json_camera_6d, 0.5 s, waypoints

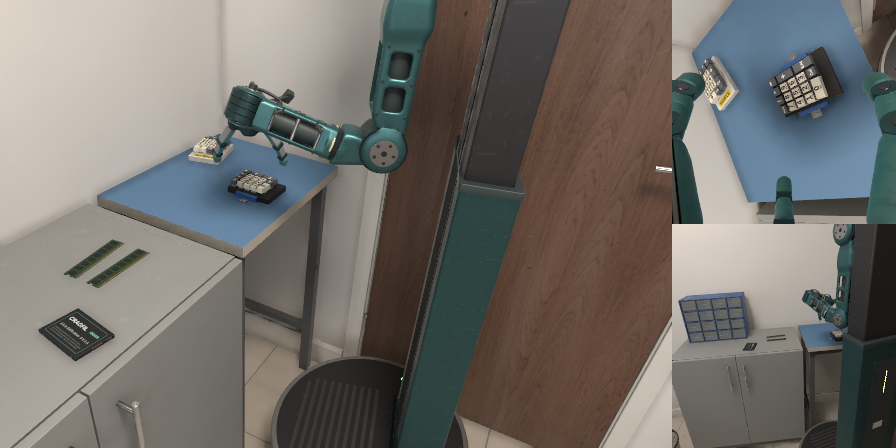R -193 -186 1192, -12 40 91, 1 92 -40, 148, tips 0 -85 152, 73 42 152, -74 42 152. Base. Camera 632, 9 -85 -52
{"arm": {"position": [-0.193, -0.186, 1.192], "rotation": [0.993, 0.040, 0.108, 0.007, 0.915, -0.402], "gripper": 0.148, "thumb": [0.000, -0.085, 0.152], "index": [0.073, 0.042, 0.152], "middle": [-0.074, 0.042, 0.152]}, "base": [0.000, 0.000, 0.000]}

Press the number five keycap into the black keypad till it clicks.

{"done": true}
